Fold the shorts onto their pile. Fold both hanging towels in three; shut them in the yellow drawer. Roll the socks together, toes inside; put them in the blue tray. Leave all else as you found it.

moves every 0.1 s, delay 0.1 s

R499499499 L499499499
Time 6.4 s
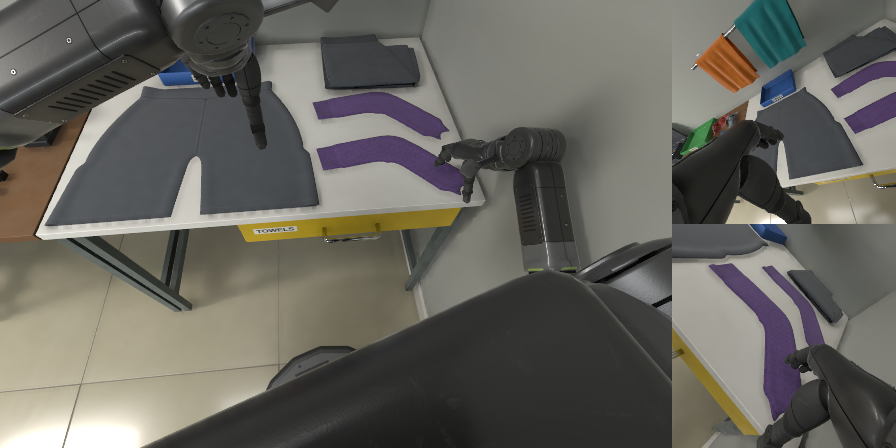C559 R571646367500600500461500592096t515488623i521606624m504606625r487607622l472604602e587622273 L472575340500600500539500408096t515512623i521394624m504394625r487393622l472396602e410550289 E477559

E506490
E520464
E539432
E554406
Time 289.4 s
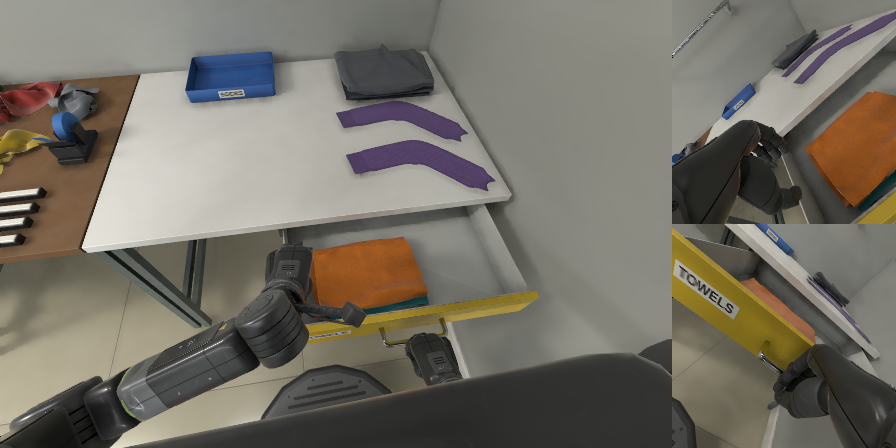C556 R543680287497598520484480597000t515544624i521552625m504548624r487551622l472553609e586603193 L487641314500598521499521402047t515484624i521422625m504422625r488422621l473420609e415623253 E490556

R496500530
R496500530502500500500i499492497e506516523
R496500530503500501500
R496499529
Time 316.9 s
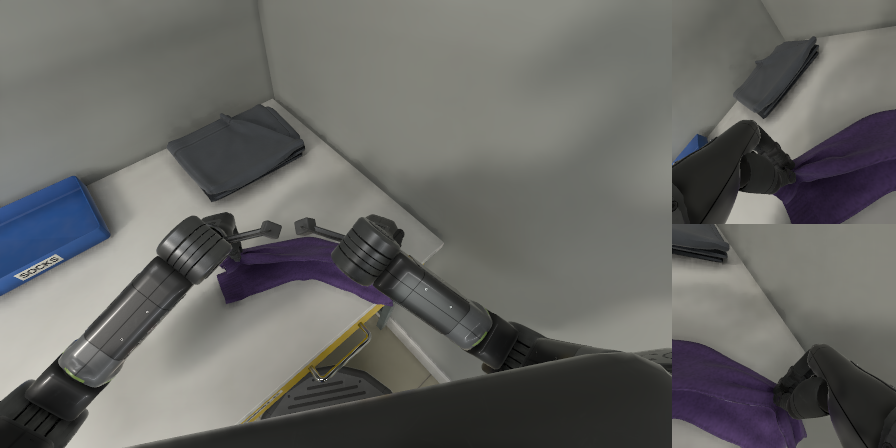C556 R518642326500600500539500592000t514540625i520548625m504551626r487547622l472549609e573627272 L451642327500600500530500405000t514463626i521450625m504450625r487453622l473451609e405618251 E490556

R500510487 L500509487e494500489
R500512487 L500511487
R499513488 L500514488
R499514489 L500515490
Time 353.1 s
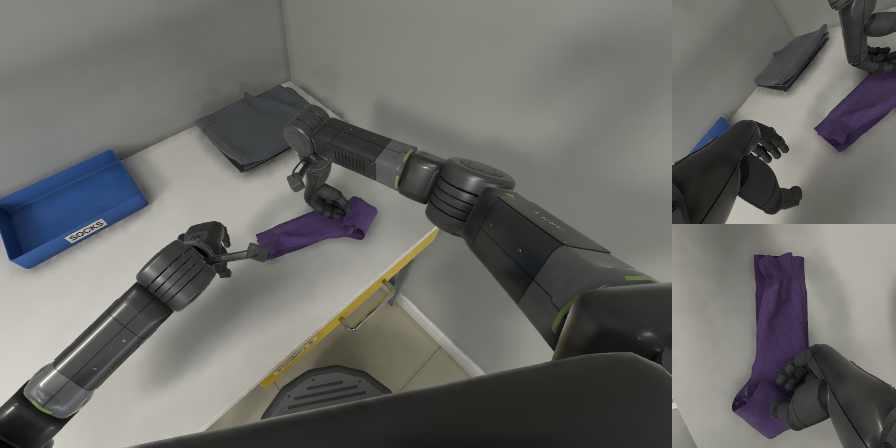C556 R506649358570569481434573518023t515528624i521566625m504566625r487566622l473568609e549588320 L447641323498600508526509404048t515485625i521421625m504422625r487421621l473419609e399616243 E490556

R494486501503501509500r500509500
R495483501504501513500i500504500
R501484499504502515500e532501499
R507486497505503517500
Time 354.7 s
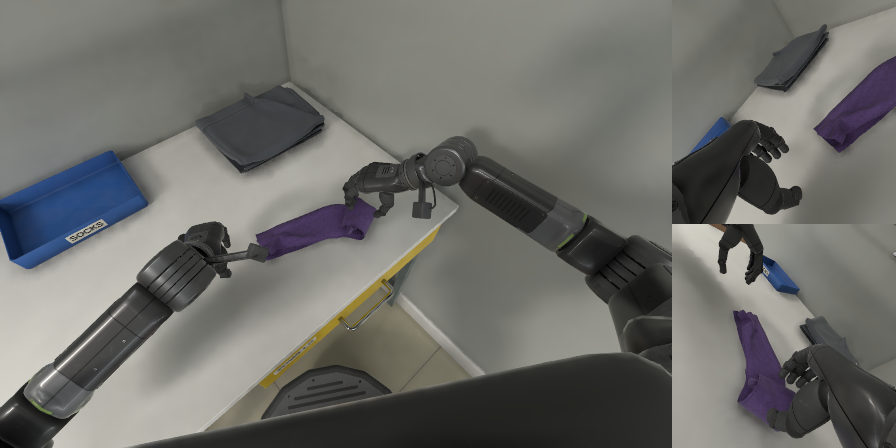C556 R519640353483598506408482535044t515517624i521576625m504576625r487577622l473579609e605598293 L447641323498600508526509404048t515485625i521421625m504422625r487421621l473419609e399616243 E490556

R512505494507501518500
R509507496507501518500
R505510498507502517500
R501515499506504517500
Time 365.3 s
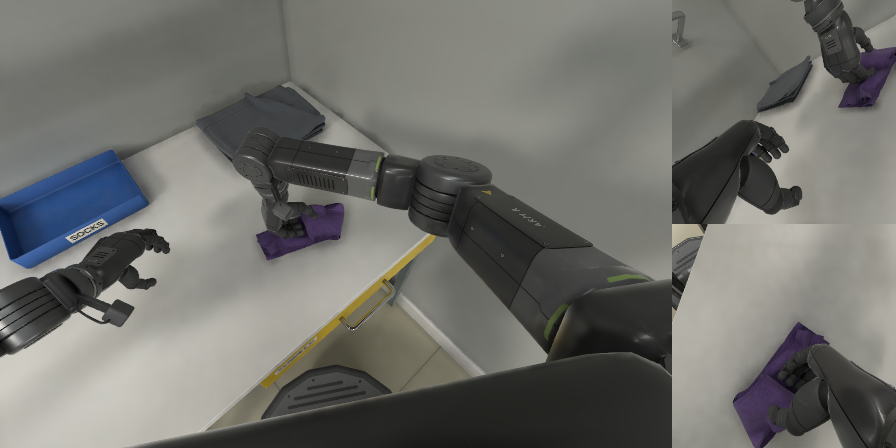C556 R486646348562574526432567471040t515520624i521575625m504574625r488575622l473577609e543586320 L416638318505597525484526405048t515485625i521421625m504422625r487421621l473419609e369575219 E490556

R507489504494502516500
R510490505493502517500
R513491505493502517500
R515493506494502516500
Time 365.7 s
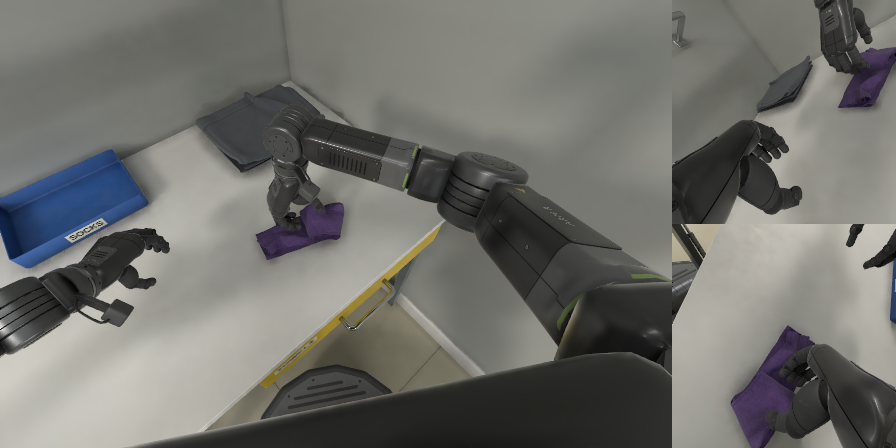C556 R487642350544588517418547468047t515516624i521578625m504578625r488578622l473580609e555587321 L416637318505597525484526405048t515485625i521421625m504422625r487421621l473419609e369574219 E490556

R517494507494503516500 L501499499
R518495507493503517500
R518496507494503517500
R517498506494502517500
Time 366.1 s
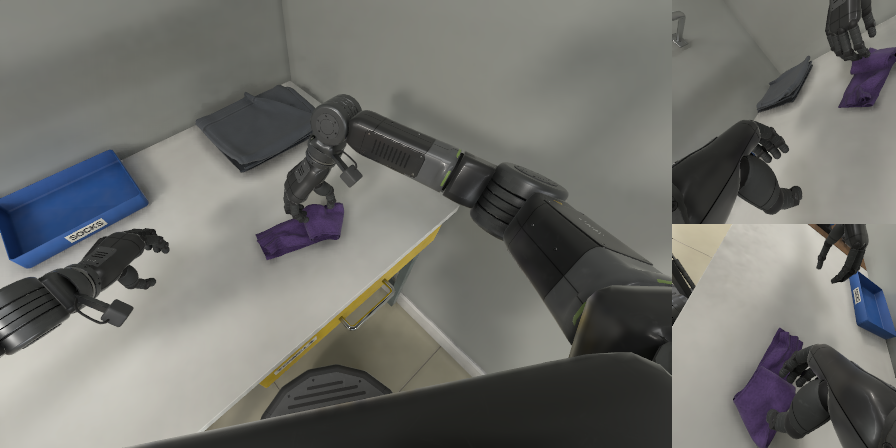C556 R493640352521597507408522468047t515516624i521578625m504578625r488578622l473580609e568590318 L416637318505597525484526405048t515485625i521421625m504422625r487421621l473419609e369574219 E490556

R517500506494502517500
R519501507495503517500
R520502508495503517500
R519503507495502516500
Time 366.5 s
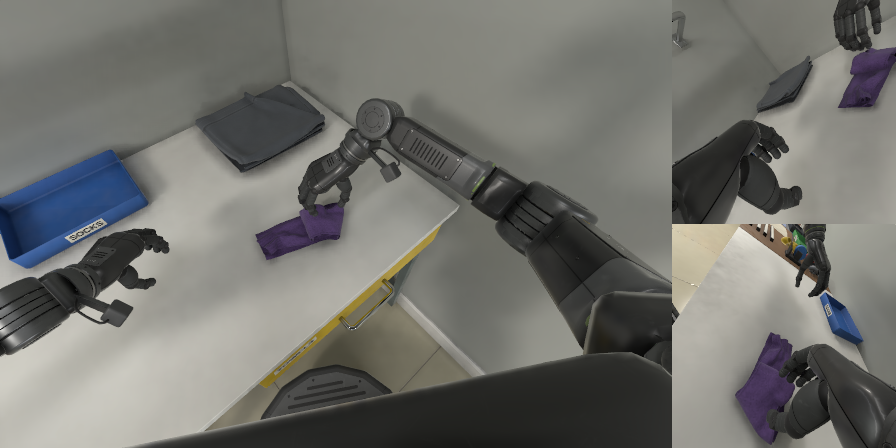C556 R499639355496600499404496471047t515516624i521578625m504578625r488578622l473580609e578595313 L416637318505597525484526405048t515485625i521421625m504422625r487421621l473419609e369574219 E490556

R517504506495502517500
R515505505495503517500
R512507504495503517500
R508510502496502517500
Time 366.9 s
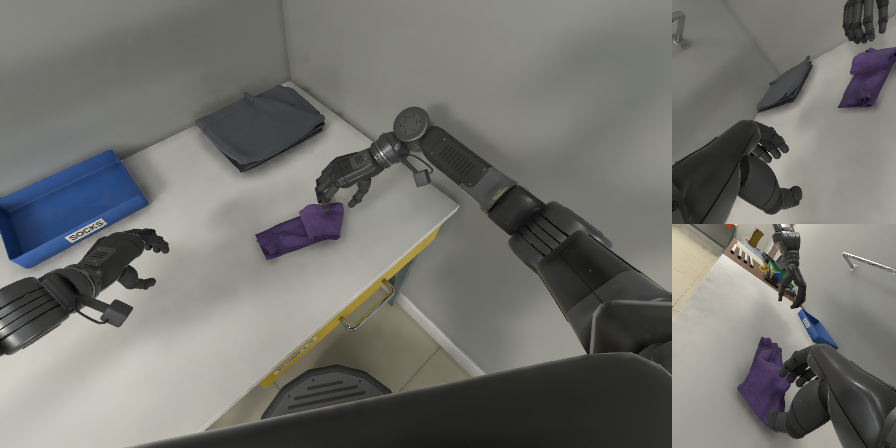C556 R505641357471595492408470476047t515516624i521578625m504578625r488578622l473580609e583600307 L415637318505597525484526405048t515485625i521421625m504422625r487421621l473419609e368574219 E490556

R504513500496501517500
R501515499496501515500
R499517499497501513500
R497514498498501509500
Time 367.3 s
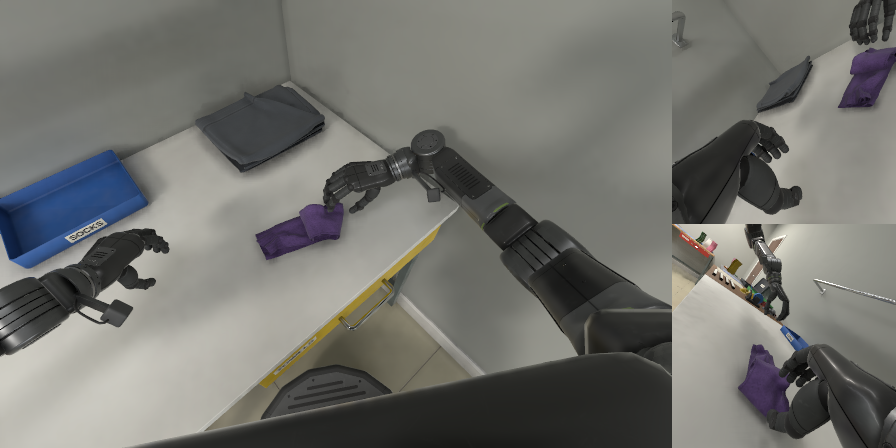C556 R506646358448585487418447480047t515516624i521578625m504578625r488578622l473580609e580606303 L415637318505597525484526405048t515485625i521421625m504422625r487421621l473419609e368574219 E490556

R495511497498500506500
R496505499
hold
hold
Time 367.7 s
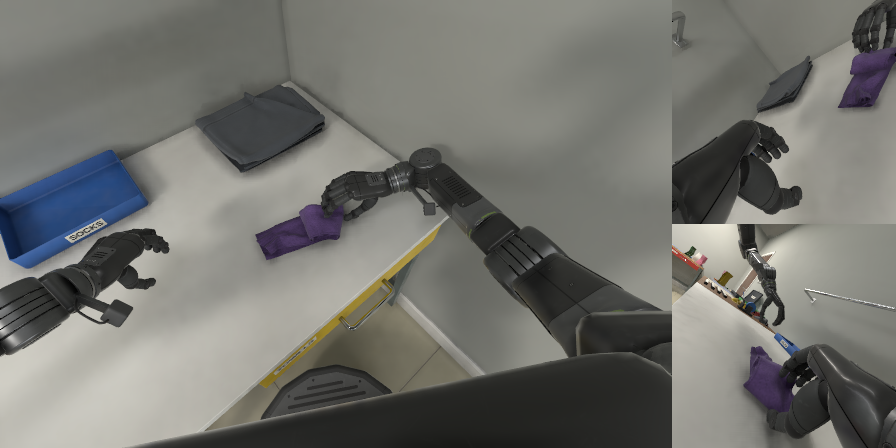C556 R504651357440579486423438482046t515516624i521578625m504578625r488578622l473580609e575608303 L415637318505597525484526405048t515485625i521421625m504422625r487421621l473419609e368574219 E490556

hold
R500500499t500506500i500495500m500495500r500495500l500495500
R499501498
R498501498m500495500r500495500l500495500
R498501498t500504500i500496500m500495500r500495500l500495500
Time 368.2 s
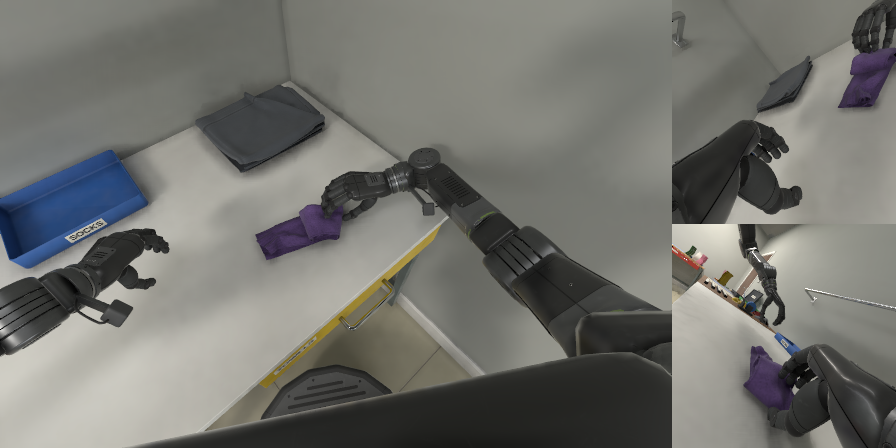C556 R503651357440579486423439482039t515520624i521574625m504574625r488575622l473576609e575608303 L415637318505597525484526405048t515485625i521421625m504422625r487421621l473419609e368574219 E490556

R498501499t500504500i500496500m500495500r500495500l500495500
R498501499i500496500m500495500r500495500l500495500
R498501499t500504500i500496500m500495500r500495500l500495500
R499501498t500504500i500496500m500495500r500495500l500495500
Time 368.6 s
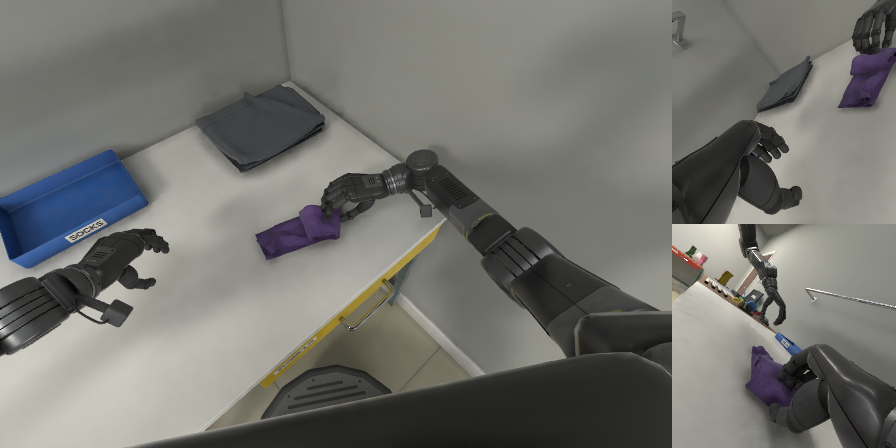C556 R502652356440579486423439482029t515525624i521569625m504568625r488569622l473571609e574609302 L416637318505597525484526405048t515485625i521421625m504422625r487421621l473419609e368574219 E490556

R499501498t500504500i500496500m500495500r500495500l500495500
R499501498t500504500i500496500m500495500r500495500l500495500
R498501498t500504500i500496500m500495500r500495500l500495500
R498501498t500504500i500496500m500495500r500495500l500495500
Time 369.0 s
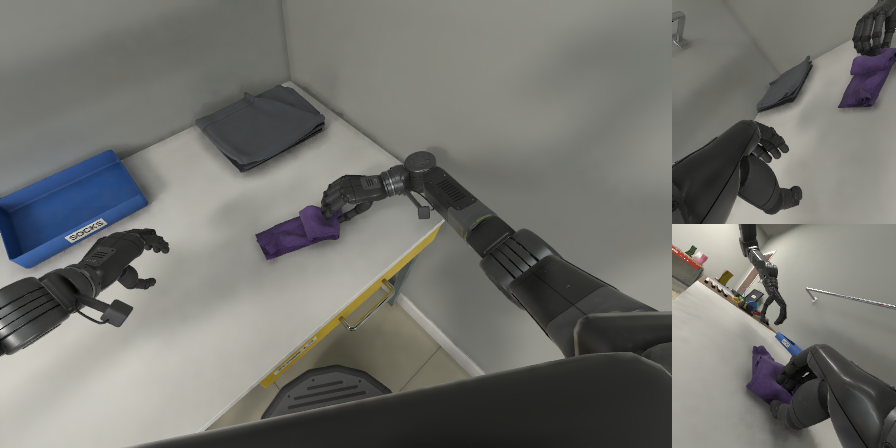C556 R501652356440579486423439482019t515529624i521565625m504562625r488562622l473564609e574609302 L416637318505597525484526405048t515485625i521421625m504422625r487421621l473419609e368574219 E490556

R499501499t500505500i500495500m500495500r500495500l500495500
Rt500505500i500495500m500495500r500495500l500495500
Rt500505500i500495500m500494500r500494500l500495500
Rt500506500i500495500m500494500r500494500l500495500
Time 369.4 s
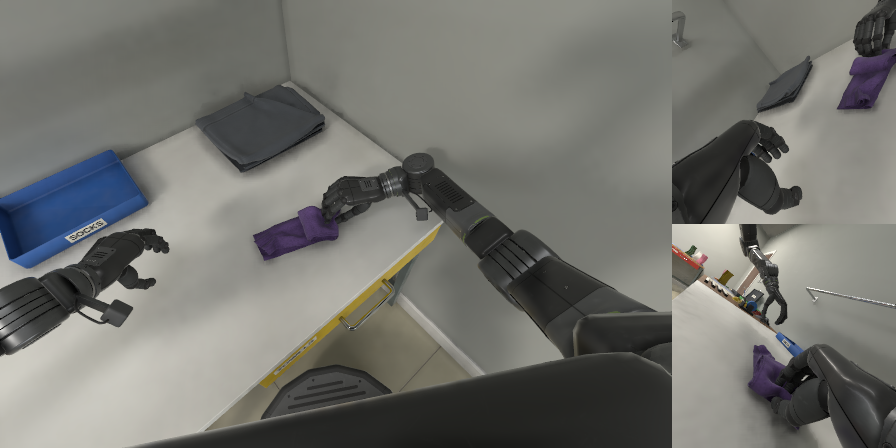C556 R501653355440579486423439482010t515533625i521559625m504556626r488556622l473558609e573609302 L416637318505597525484526405048t515485625i521421625m504422625r487421621l473419609e369574219 E490556

Rt500507499i500494499m500493499r500494500l500495500
Rt500508499i500493500m500493499r500494499l500495500
Rt501504499i500493499l500496500
Ri499492498m500497498
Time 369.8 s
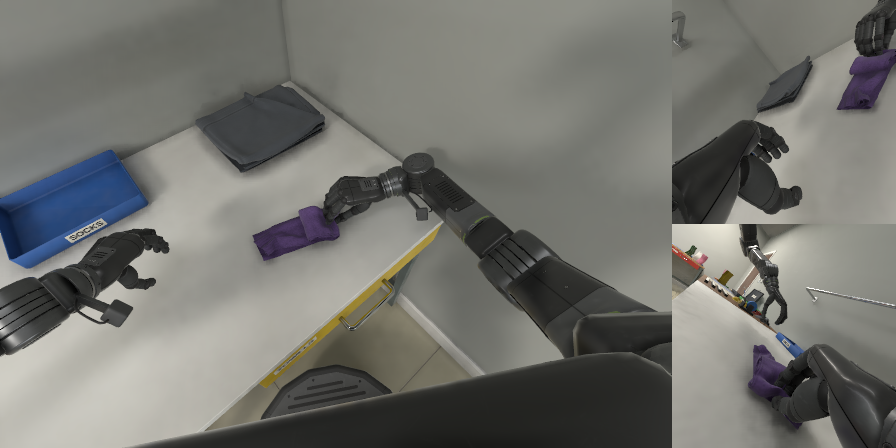C556 R501653355440579486423439482005t514534626i522556626m504552627r487549622l472552609e573609302 L415637318505597525484526405048t515485625i521421625m504422625r487421621l473419609e368574219 E490556

Rt501510497i499495498m500495497r500499500
Rt501516496i499494498m500494497
Rt502519495i499492497m501493497
Rt502518495
Rt502521493i499490496m501492496e503497501
R500498499501500498500t503528490i499486495m501490495
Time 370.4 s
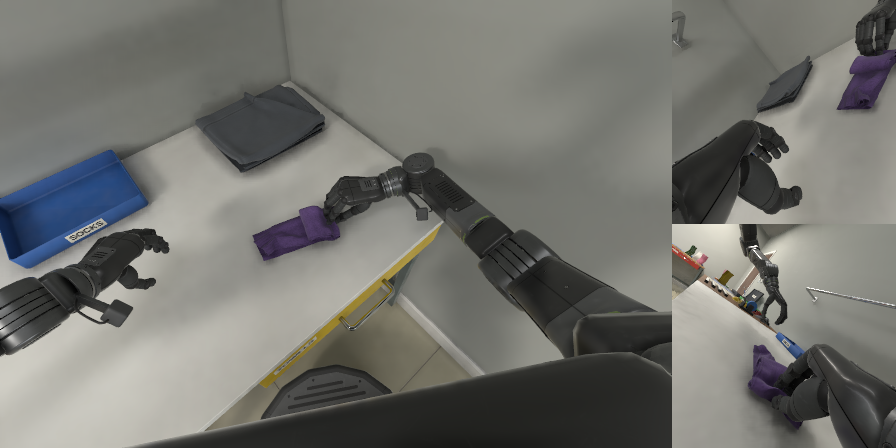C556 R501653355440579486423439482003t514535626i521553626m504552627r487548622l473549609e573609302 L415637318505597525484526405048t515485625i521421625m504422625r487421621l473419609e368574219 E490556

R499495499502500495500t503528489i499486494
R496491499502499491500
R495489499503498488500t503528489i498486494m500489495
R493487498504497485500
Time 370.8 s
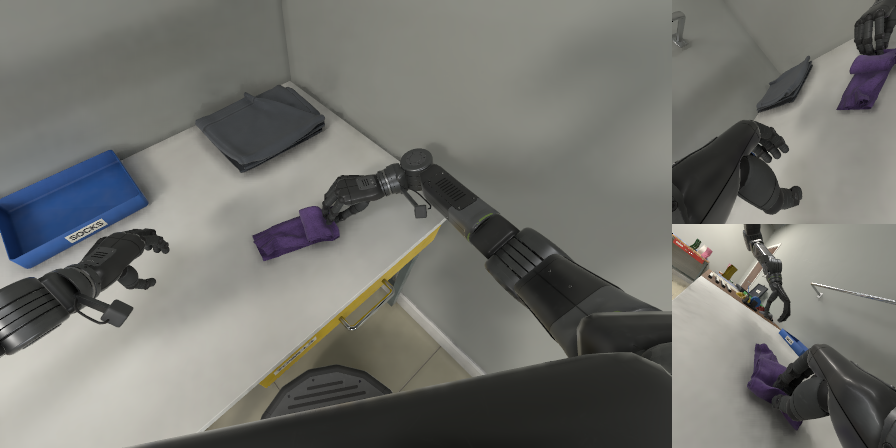C556 R500652355446583487419445481002t514535626i522553626m505552627r487548622l473549609e576608302 L415637318505597525484526405048t515485625i521421625m504422625r487421621l473419609e368574219 E490556

R492487497505497483500
R492487497505497482500
R492488496505497482500
R491489496506497483500
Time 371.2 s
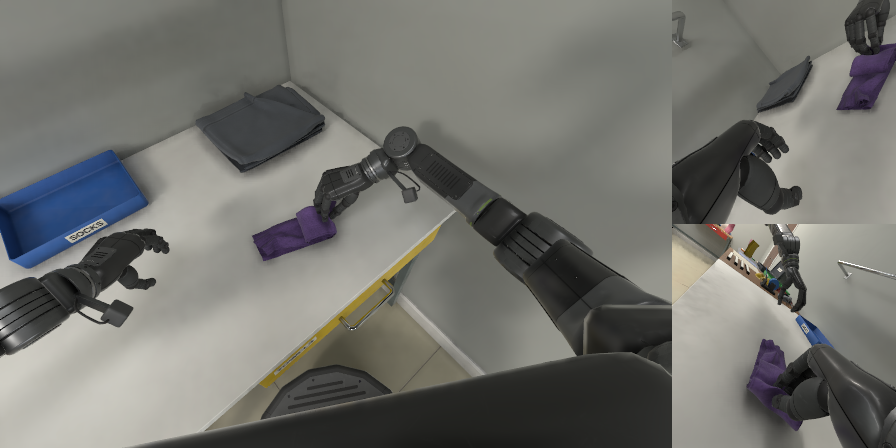C556 R497647354469595491409468474002t514536626i522553626m503552628r487548622l473549609e578603307 L415637318505597525484526405048t515485625i521421625m504422625r487421621l473419609e369574219 E490556

R490489495506497483500
R489490494506497483500
R488490494506497482500
R488492494506498482500
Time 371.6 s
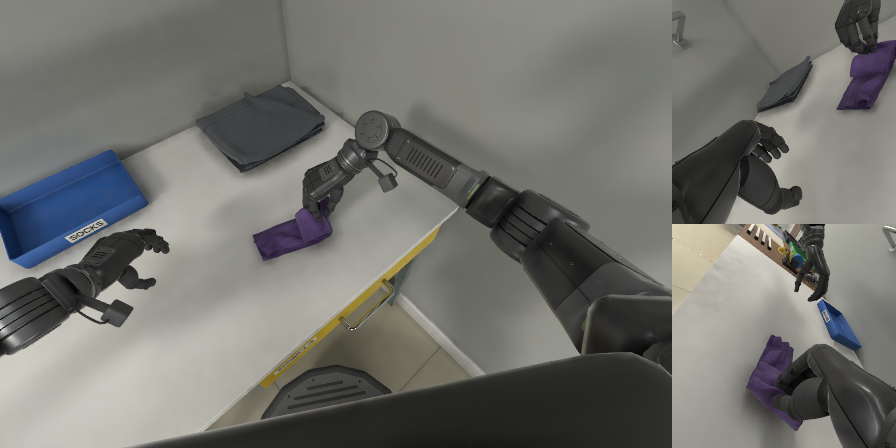C556 R494643353495600499405495468002t514536626i522553626m503552628r487548622l473549609e575596313 L416637318505597525484526405048t515485625i521421625m504422625r487421621l473419609e369574219 E490556

R487494494506497483500
R487497493506497483500i498485494
R487499492507497482500
R486500492507497482500
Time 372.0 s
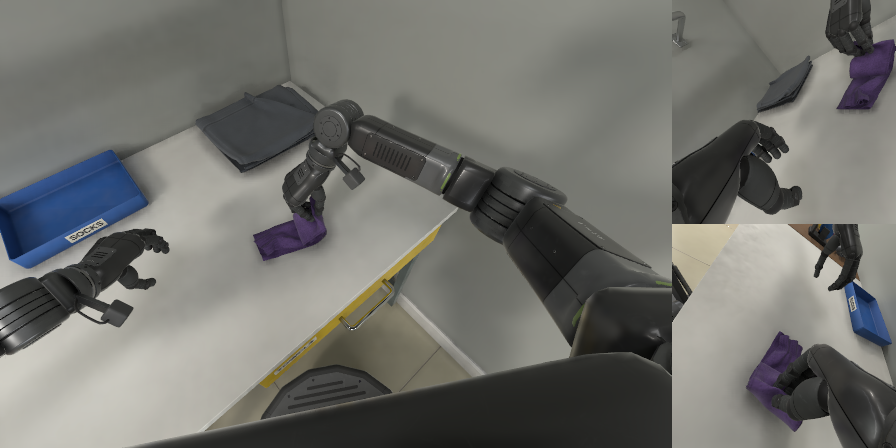C556 R489641350521597508409522465002t515536626i522553626m503552628r487548622l473549609e566591318 L416637318505597525484526405048t515485625i521421625m504422625r487421621l473419609e369574219 E490556

R483501491507497483500
R482502490508497483500
R481503489508497483500
R478506488508497484500e455489498
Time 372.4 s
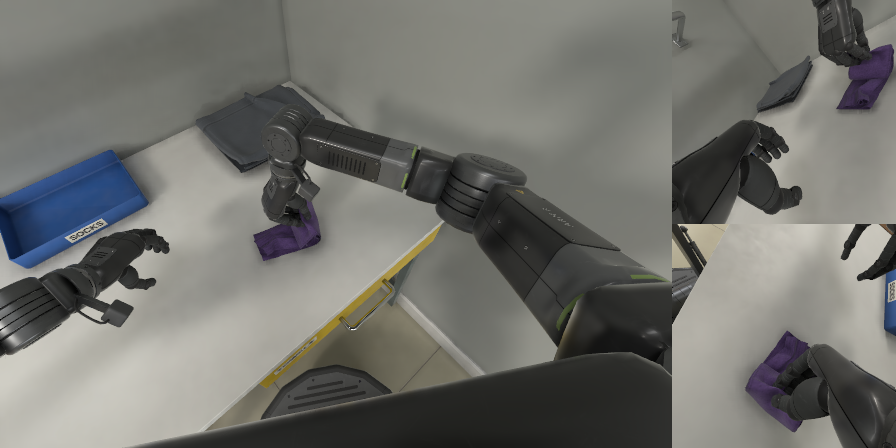C556 R483642347545587520420549465002t515536626i523553626m503552628r487548622l473549609e551586321 L416637318505597525484526405048t515485625i521421625m504422625r487421621l473419609e369574219 E490556

R476509487507497484500e451487494
R476514487507497485500t502528489e449492488
R478517488506497488500
R485514491504498492500
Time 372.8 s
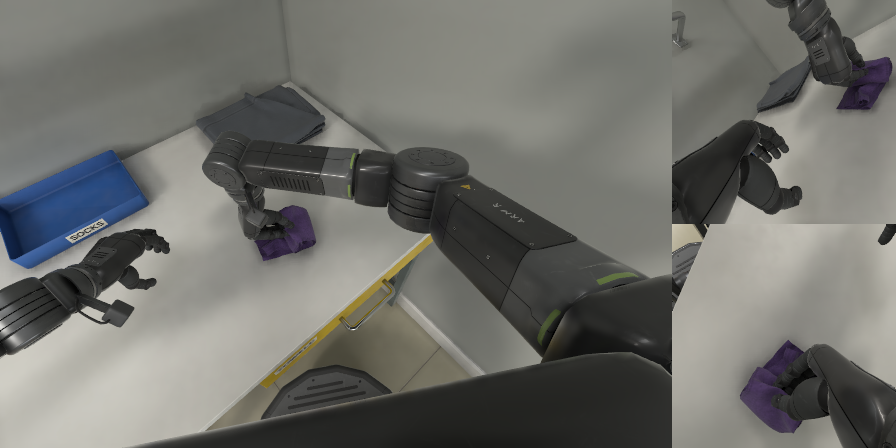C556 R474646343563571530436570468001t515536626i523553626m503551628r487548622l473549609e530582318 L416637318505597525484526405048t515485625i521421625m504422625r487421621l473419609e369575219 E490556

R492508494503499496500
R497503497
hold
hold
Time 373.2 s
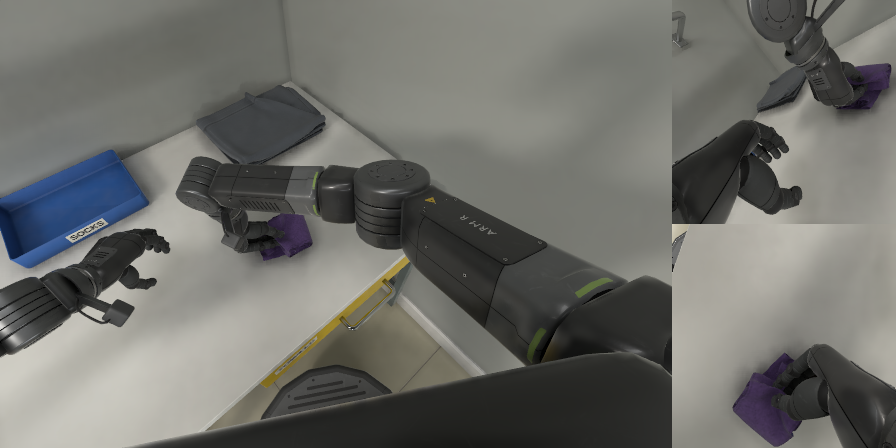C556 R469650340568564535443577471001t515536626i523553626m503551628r487548622l473549609e521583314 L416637318505597525484526405048t515485625i521421625m504422625r487421621l473419609e369575219 E490556

hold
R499496499499500502500t502527490i497486495m501490495
R497493498497500505500t501516494i498494497m501498497r500506500l499506501
R496493497497500505500t500500498i499506499m501511500r500513500l499514501
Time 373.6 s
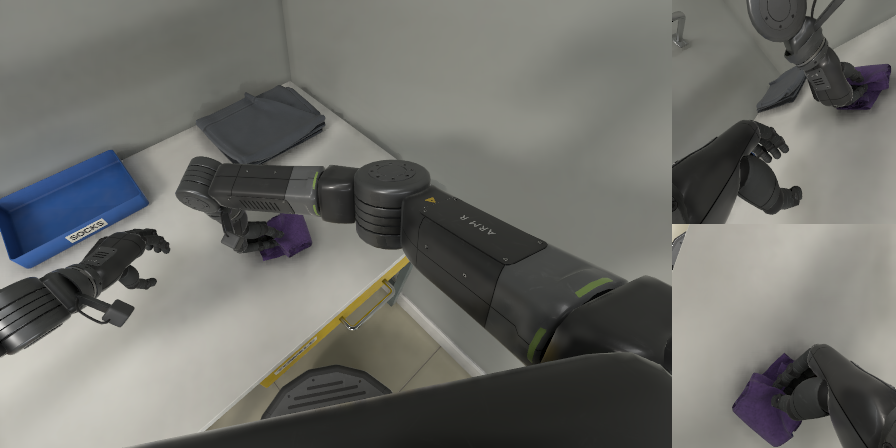C556 R469649340568565535442576470001t515536626i522553627m503551628r487548622l473549609e521583314 L416637318505597525484526405048t515485625i521421625m504422625r487421621l473419609e369575219 E490556

R495494497498500504500t500491499i500513500m501511498r500516501l500517500
R494495496499500504500t500490499i500515499m501514498r501510499l500513499
R495495496499500503500t500490500i500511499m500508499r500508499l500508499
R498496498499500502500t500496500i500503499m500504500l500504499
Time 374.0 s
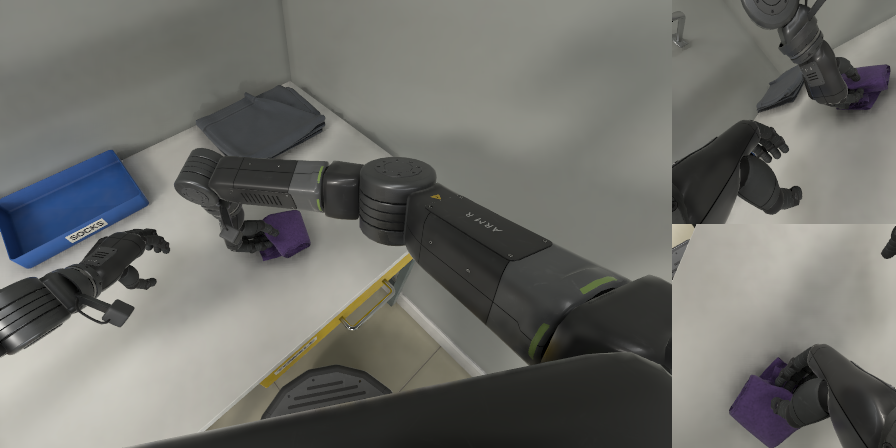C556 R466647339563571532437571468019t515530624i521564626m504563625r487563622l472566610e523583315 L416637318505597525484526405048t515485625i521421625m504422625r487421621l473419609e369575219 E490556

Rt500499500r500503500
R501499500t500501500
hold
hold
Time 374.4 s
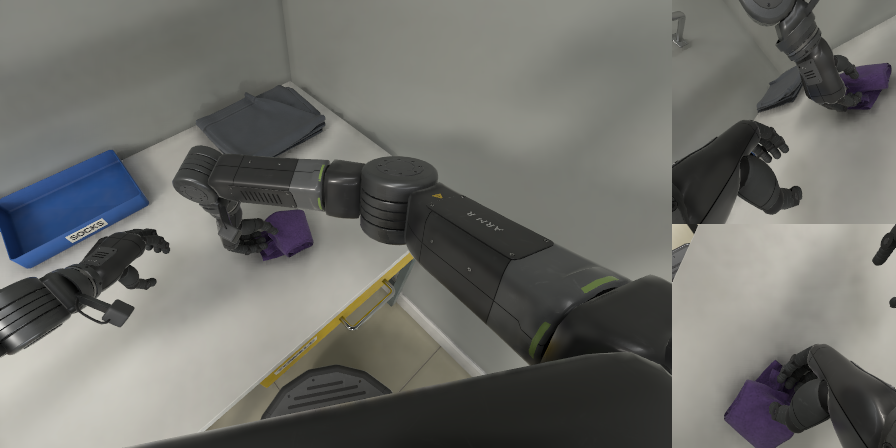C556 R465646339562572532436569467026t515526624i521567625m504567625r488567621l472570609e523582315 L416637318505597525484526405048t515485625i521421625m504422625r487421621l473419609e369575219 E490556

hold
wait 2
R502498500499500502500t500503500i500498500m500497500r500498500l500497500
R503496501498500504500t500505500i500496500m500495500r500496500l500495500
R506492503496501507500i500496500m500495500r500495500
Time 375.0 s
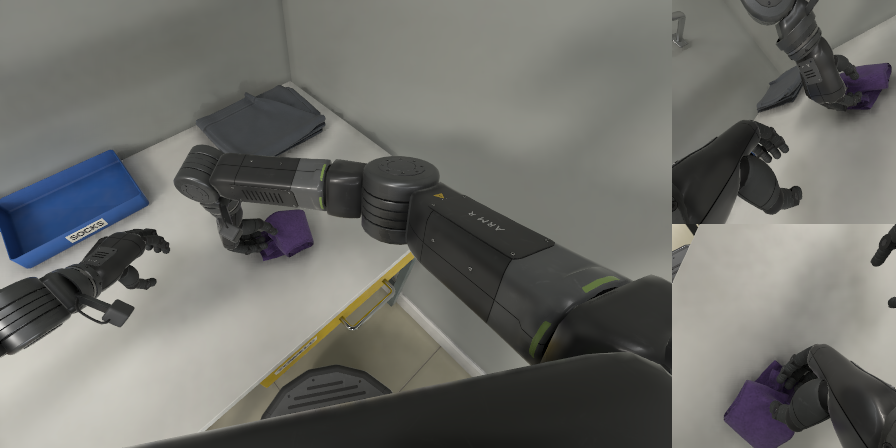C556 R465646339560573531435568467023t515528624i521566625m504566625r488566621l472568609e524583315 L416637318505597525484526405048t515485625i521421625m504422625r487421621l473419609e369575219 E490556

R508489504495501511500t500504500i500496500m500495500r500495500l500495500e525497512
R511489506493502514500t500504500i500496500m500495500r500495500l500496500e532494514
R513490507492502515500t500504500i500496500m500495500r500495500l500496500e535498511
R515492508492502516500t500504500i500495500m500494500r500495500l500496500
